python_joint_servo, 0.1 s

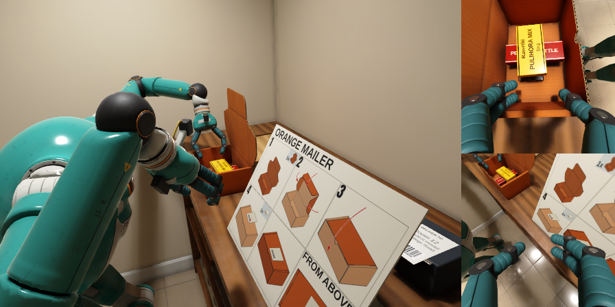R joints 23 84 54 126 122 -94 84, 357 -297 1056, 33 53 -78, 84 -54 -1, 40, tips 0 -29 145, 12 28 147, -12 28 147. L joints 100 106 -67 123 -56 63 -142, 426 245 923, 7 -48 -88, -100 -3 -6, 65, tips 0 42 145, 12 -40 146, -12 -40 146. Torso joints 367. Base. Camera 356 -812 1333, 12 92 -37, 98 -17 -8
right.servo_j([0.397, 1.471, 0.949, 2.203, 2.129, -1.648, 1.466])
right.gripper.move(0.040)
right.move_thumb(0.000, -0.029, 0.145)
right.move_index(0.012, 0.028, 0.147)
right.move_middle(-0.012, 0.028, 0.147)
left.servo_j([1.742, 1.846, -1.163, 2.153, -0.976, 1.101, -2.475])
left.gripper.move(0.065)
left.move_thumb(0.000, 0.042, 0.145)
left.move_index(0.012, -0.040, 0.146)
left.move_middle(-0.012, -0.040, 0.146)
torso.move(0.367)
base.move(0.000, 0.000, 0.000)

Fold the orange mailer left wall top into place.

right.servo_j([0.398, 1.472, 0.949, 2.204, 2.129, -1.647, 1.467])
right.move_thumb(0.000, -0.030, 0.145)
left.servo_j([1.726, 1.883, -1.165, 2.135, -0.947, 1.113, -2.534])
left.move_thumb(0.000, 0.041, 0.145)
left.move_index(0.012, -0.041, 0.146)
